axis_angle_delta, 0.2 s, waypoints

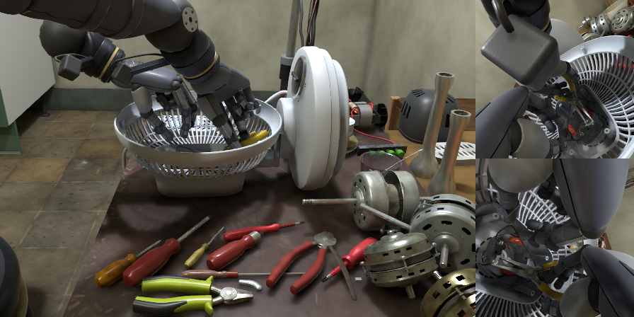R 687 22 85, 45 -27 -85, 20 96 -20, 18, tips 15 30 125, 24 63 126, 6 63 125, -10 41 66, -21 40 58. L 584 63 87, 31 3 -95, -95 -6 -31, 12, tips 15 -34 125, 24 -60 125, 7 -60 125, -10 -40 66, -21 -40 59. Camera 666 -646 396, 3 89 -45, 100 -2 2

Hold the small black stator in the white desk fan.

right position: -0.1 0.0 0.2; gripper: 1.8; thumb: 0.0 0.0 0.0; index: 0.1 0.0 0.0; middle: 0.0 0.0 0.0; ring: 0.0 0.0 0.1; little: 0.0 0.0 0.1
left position: 0.0 0.0 0.0; gripper: 1.1; thumb: 0.0 0.0 0.0; index: 0.0 -0.1 0.0; ring: 0.0 0.0 0.0; little: 0.0 0.0 0.0
